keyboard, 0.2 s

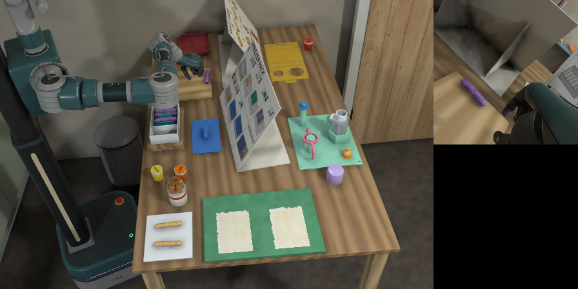R -181 1101 1505, 3 100 6, 96 -5 27, 16, tips 15 25 125, 15 68 126, 7 44 74, -10 40 66, -21 39 59. Base. Camera 1995, -6 71 71, 100 8 0

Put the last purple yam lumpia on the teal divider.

> d14 f6 w27 k1 e8 j1
